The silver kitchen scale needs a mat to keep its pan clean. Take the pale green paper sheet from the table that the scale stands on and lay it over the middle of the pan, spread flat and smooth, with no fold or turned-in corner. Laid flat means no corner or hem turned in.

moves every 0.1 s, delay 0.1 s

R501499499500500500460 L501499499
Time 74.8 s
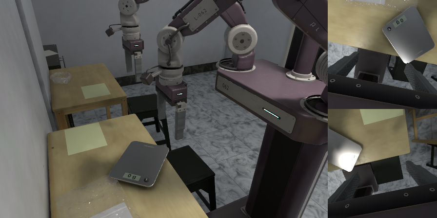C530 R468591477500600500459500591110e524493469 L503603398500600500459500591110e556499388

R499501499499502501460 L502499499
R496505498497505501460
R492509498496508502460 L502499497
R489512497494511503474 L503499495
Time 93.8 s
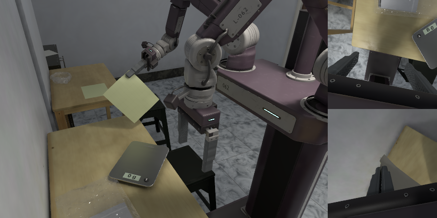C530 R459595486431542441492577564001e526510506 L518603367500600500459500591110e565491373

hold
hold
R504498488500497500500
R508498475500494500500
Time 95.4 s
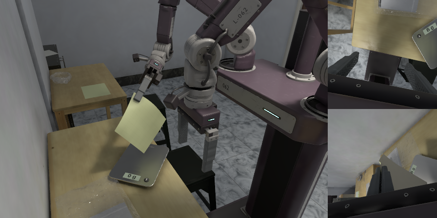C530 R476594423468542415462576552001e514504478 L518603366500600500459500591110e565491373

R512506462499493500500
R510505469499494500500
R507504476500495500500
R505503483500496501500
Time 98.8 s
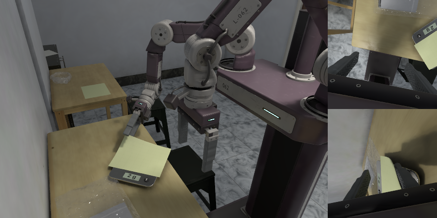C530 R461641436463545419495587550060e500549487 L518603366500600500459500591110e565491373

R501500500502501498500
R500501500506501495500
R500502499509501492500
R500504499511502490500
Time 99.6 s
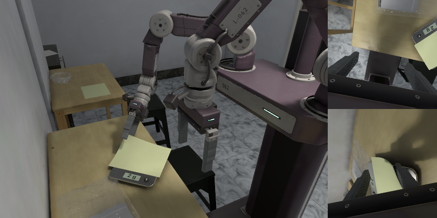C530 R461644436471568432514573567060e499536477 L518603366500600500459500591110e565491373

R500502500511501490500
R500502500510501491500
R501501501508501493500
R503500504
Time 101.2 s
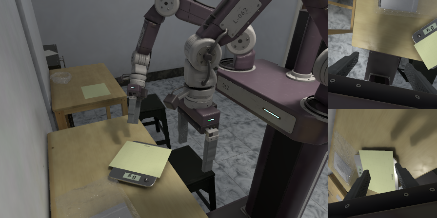C530 R467630451491582444512557581060e505518481 L518603366500600500459500591110e565491373

R504487505500496500500
R503493502500498500500
hold
R501499499
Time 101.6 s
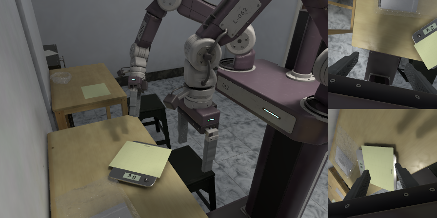C530 R468626453493582443509557582060e507517482 L518603366500600500459500591110e565491373

hold
hold
hold
hold
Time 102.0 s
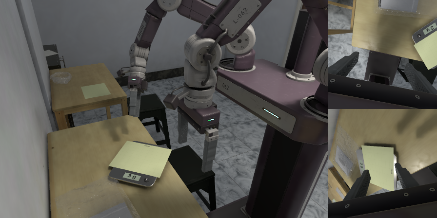C530 R468626453494582443509557582060e507517482 L518603366500600500459500591110e565491373

hold
hold
hold
hold
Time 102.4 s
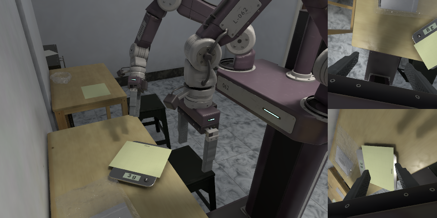C530 R468626453494582443509557582060e507517482 L518603366500600500459500591110e565491373

done
